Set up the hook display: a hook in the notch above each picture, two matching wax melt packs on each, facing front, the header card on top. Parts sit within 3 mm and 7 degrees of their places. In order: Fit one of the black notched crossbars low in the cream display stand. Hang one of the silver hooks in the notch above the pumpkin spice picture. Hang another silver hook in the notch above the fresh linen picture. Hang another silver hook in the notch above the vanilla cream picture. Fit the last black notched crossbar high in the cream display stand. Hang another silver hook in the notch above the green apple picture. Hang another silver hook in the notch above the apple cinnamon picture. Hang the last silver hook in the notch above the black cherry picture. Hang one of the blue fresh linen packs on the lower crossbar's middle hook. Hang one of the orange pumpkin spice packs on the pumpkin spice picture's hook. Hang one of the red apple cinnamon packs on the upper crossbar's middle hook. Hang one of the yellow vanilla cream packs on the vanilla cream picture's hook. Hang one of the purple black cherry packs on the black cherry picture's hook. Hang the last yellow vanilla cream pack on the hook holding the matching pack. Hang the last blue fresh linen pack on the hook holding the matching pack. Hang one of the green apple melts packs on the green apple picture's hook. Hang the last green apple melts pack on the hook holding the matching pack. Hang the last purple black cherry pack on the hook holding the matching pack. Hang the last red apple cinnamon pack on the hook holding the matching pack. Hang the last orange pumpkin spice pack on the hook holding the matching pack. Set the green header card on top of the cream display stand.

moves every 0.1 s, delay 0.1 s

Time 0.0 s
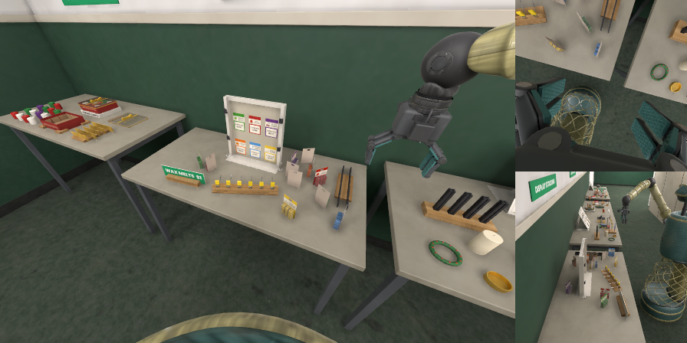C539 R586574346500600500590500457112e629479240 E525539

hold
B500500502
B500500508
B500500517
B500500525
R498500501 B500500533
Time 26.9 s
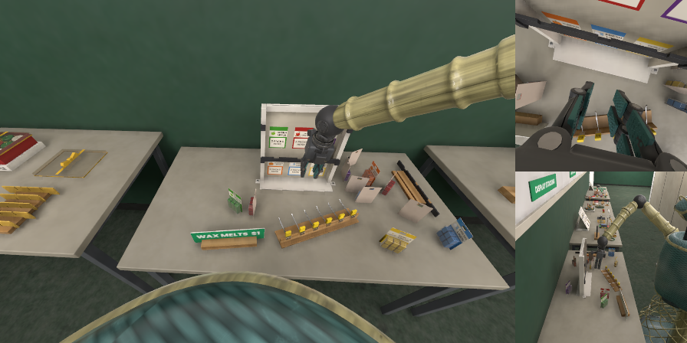C545 R549628378494599515600507497036e609501290 E533545

R504503492503467500500e535524492
R504504492503467501500
R503504492502468502500
R504503492502468502500
R504503493503467502500e529532493
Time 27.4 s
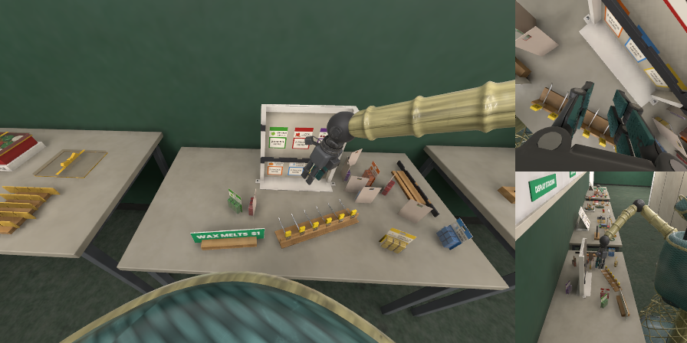C545 R551630373483598513579506561036e630518284 E533545

R504504493503467502500e527534494
R504504493502468502500e523532495
R503504493501468503500e519531497
R503505493501467503500e516529498
R504506493501467503500e513530500
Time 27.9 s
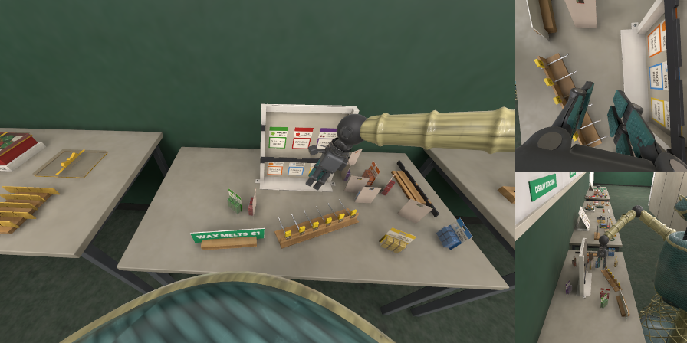C545 R554633369473596503527505596036e642535282 E533545

R504506492501468503500e509527502
R504506493500468503500e506523503
R504505493500467503500e503524506
R503506493499467503500
R504507493499467503500
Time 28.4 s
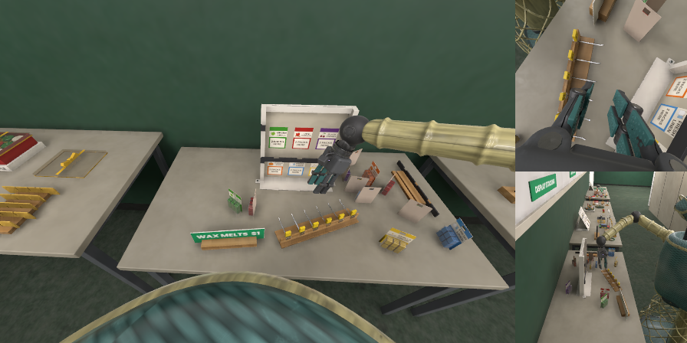C545 R556636365471595485465504594036e645548284 E533545

R504507493499467503500
R504507493499468503500e495516510
R504508493498468503500e494516511
R505508493498468502500e491512513
R504507493497467502500e490510513
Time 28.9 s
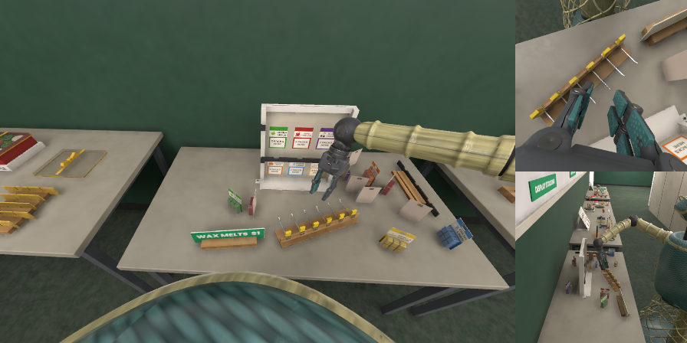C545 R558639362479593469420502560036e643555289 E533545

R503508493497467502500
R504509494497468501500
R504509493497468501500e488505513
R505509493497469501500e489504511
R505511493498473500500e491503509
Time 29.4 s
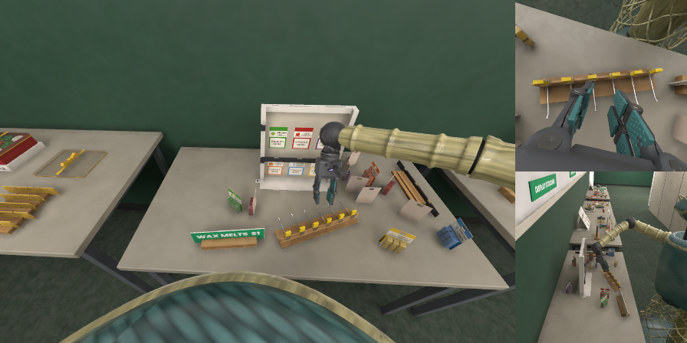C545 R561644358500590457400500502036e638559296 E533545

R504513493498478499500e494503506
R503513493499487500500e498506503
R502511494499495500500
R501506496
hold
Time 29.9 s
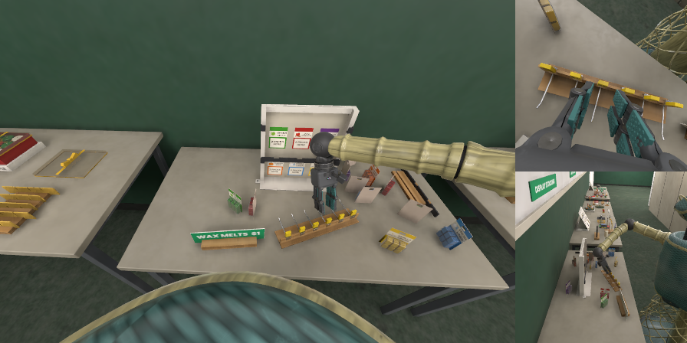C545 R563651354514589456405500468036e635562298 E533545

hold
hold
R502506498
R503512495
R503517492
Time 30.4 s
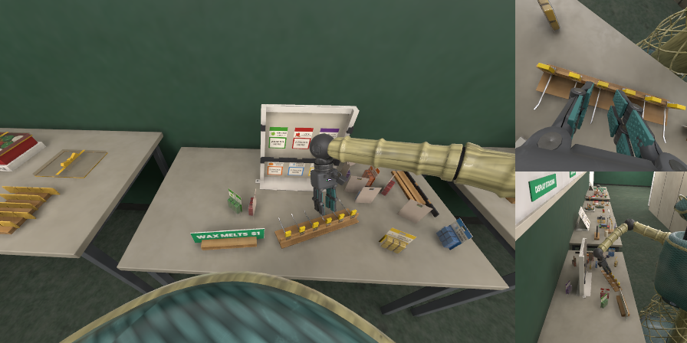C545 R564653353514589456405500468036e636563298 E533545

R503517492e506511496
R503514494
R502509496501500500476
R500504498
hold
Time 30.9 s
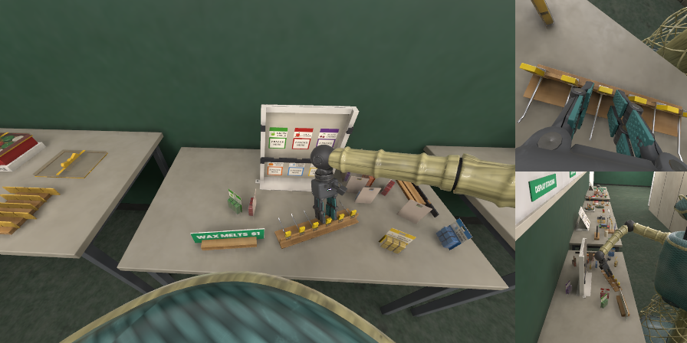C545 R565661350514589457405500468022e638567297 E533545

R500500500
hold
Re503510498
R500500500500500500504e504517497
Re505520497
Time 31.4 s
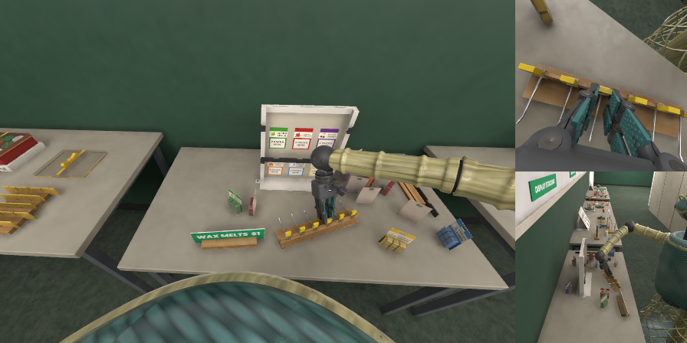C545 R565661350514589457405500468019e638568296 E533545

Re506522496
R499494499
R499484499e500486499
R499473500500502500500e500478499
R498472499499505500500e502485497
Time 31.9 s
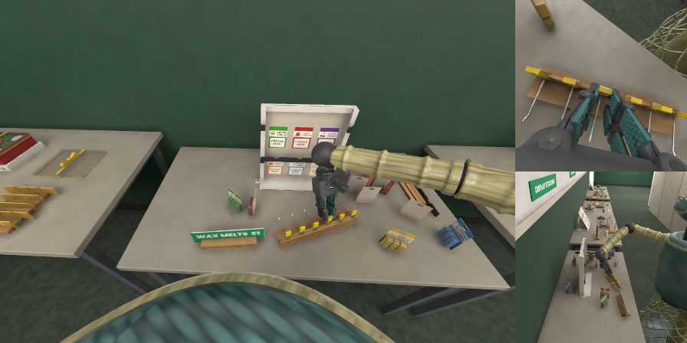C545 R565654350514589457405500469019e640571295 E533545

R497473501500512500500e503487496
R493475503500521500500e505492494
R490474504500528500500e506493493
R486476505500532500500e507494492
R484479506500534500500e507492491
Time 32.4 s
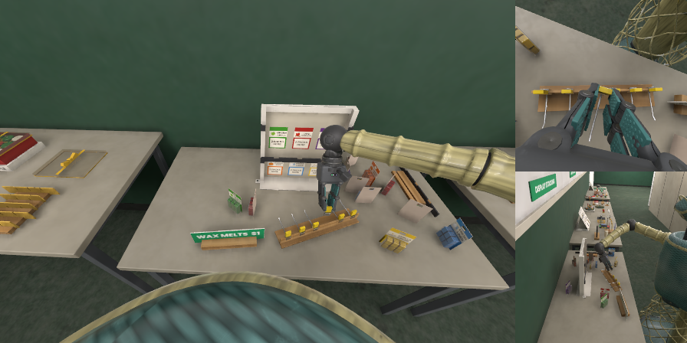C545 R561641351498589455400500505019e642565292 E533545

R482482507500534501500e507492491
R481484508501534501500e508493490
R480486509501534500500e507493491
R479489509500534500500e506494492
R478490509500534500500e506491491
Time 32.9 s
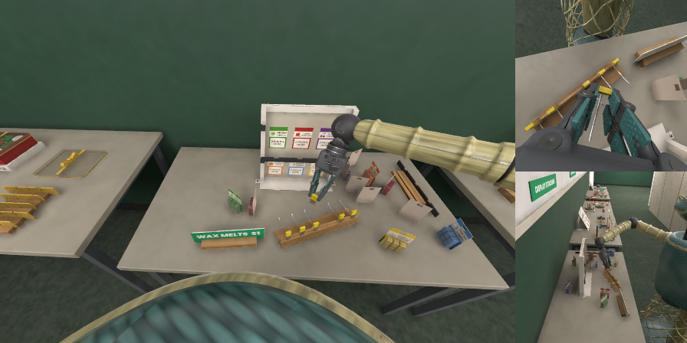C545 R550631356469589467428501570019e646560286 E533545

R477491509501534500500e505490492
R477492510501534500500e503486493
R478493511501534500500e500481495
R479494512501534500500e497478497
R479495512501533500500e494475499
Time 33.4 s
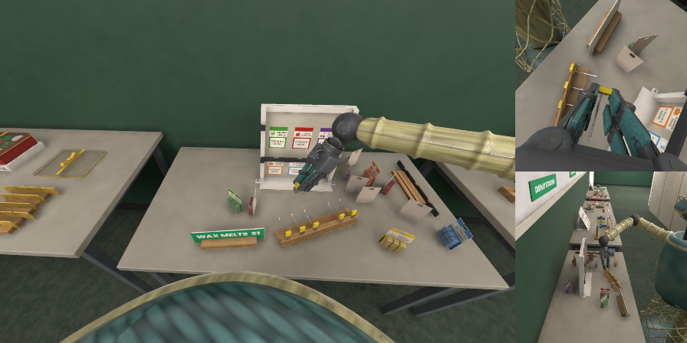C545 R537626362456590493485500599019e647551283 E533545

R480495513501534499500e491472501
R482496514500534499500e485465504
R483496515500534499500e478457506
R484497516501533499500e471454508
R486497517501533499500e465451509
